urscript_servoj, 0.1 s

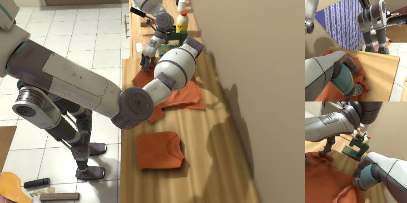R joints 63 16 -76 76 76 -51 -30, 660 157 56, 0 0 -100, 17 99 0, 0, tips 21 53 151, 31 68 154, 6 66 153. L joints 79 51 -108 97 119 -57 -97, 481 199 36, -3 -2 -100, 56 83 -3, 46, tips 21 -25 153, 30 -91 155, 6 -91 154. Torso joints 569. Base. Camera 438 -731 922, 4 60 -80, 100 -7 0
servoj([1.0956, 0.2836, -1.3332, 1.3208, 1.3203, -0.8976, -0.5280]) # right
rq_move(255) # right
set_thumb([0.021, 0.053, 0.151]) # right
set_index([0.031, 0.068, 0.154]) # right
set_middle([0.006, 0.066, 0.153]) # right
servoj([1.3757, 0.8959, -1.8830, 1.6905, 2.0762, -1.0000, -1.6845]) # left
rq_move(156) # left
set_thumb([0.021, -0.025, 0.153]) # left
set_index([0.030, -0.091, 0.155]) # left
set_middle([0.006, -0.091, 0.154]) # left
set_torso([0.569])
set_base([0.000, 0.000, 0.0000])

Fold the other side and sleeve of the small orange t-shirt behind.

set_thumb([0.025, 0.075, 0.141]) # right
set_index([0.029, 0.049, 0.146]) # right
set_middle([0.007, 0.061, 0.150]) # right
servoj([1.3658, 0.8960, -1.8820, 1.6843, 2.0735, -0.9962, -1.6925]) # left
rq_move(161) # left
set_thumb([0.021, -0.026, 0.153]) # left
set_index([0.030, -0.090, 0.155]) # left
set_middle([0.006, -0.090, 0.154]) # left
set_base([0.000, 0.000, 0.0001])
